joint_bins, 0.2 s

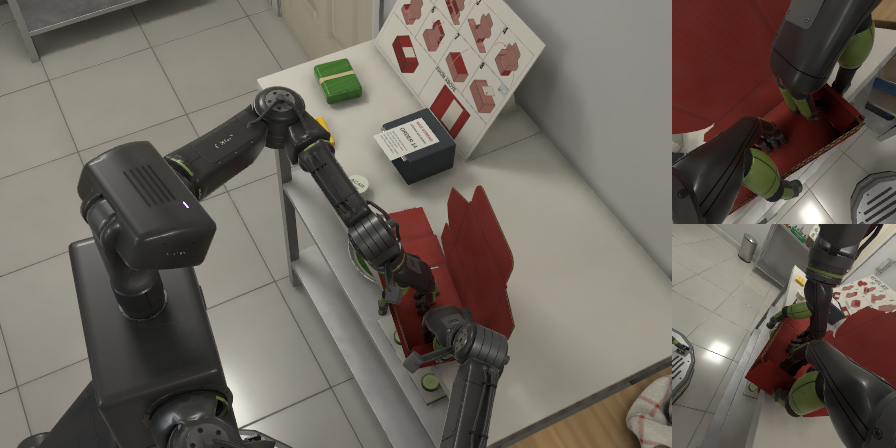R joints 73 35 -78 93 99 -59 -37, 469 -41 891, 0 4 -100, 5 100 4, 11, tips 16 33 124, 23 59 124, 7 59 124, -11 48 62, -22 42 51. L joints 85 33 -96 111 60 -76 76, 448 67 876, -23 1 -97, -97 12 23, 58, tips 15 -10 125, 22 -82 126, 4 -83 125, -13 -83 122, -27 -85 109. Torso joints 395. Base. Camera 89 -696 2244, 18 58 -80, 95 -32 -2

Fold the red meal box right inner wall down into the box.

126 129 130 128 131 129 126 0 128 132 126 128 124 127 127 124 126 128 128 128 128 128 128 128 128 128 128 128 128 128 157 128 128 128 128 128 128 128 128 128 128 128 128 128 128 128 128 128 128 128
